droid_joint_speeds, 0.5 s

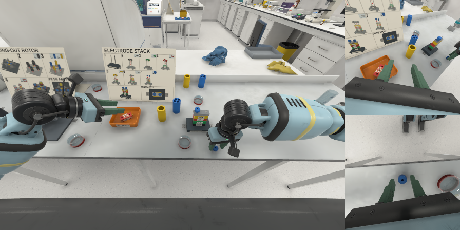R joints 107 48 -99 122 -100 81 -113, 400 -192 33, -1 0 -100, -14 99 0, 40. L joints 48 53 -16 128 -110 65 0, 496 218 180, 57 -59 -57, -72 -70 0, 48. Torso joints 440. Base. Head 0 49. Camera 173 0 500, 66 0 -75, 0 -100 0

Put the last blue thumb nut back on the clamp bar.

[-0.04, -0.01, -0.02, -0.02, -0.05, -0.03, 0.00, 0.63, 0.00, 0.00, 0.00, 0.00, 0.00, 0.00, 0.00, 0.57, 0.000, 0.000, 0.000, 0.000, 0.00, 0.00]
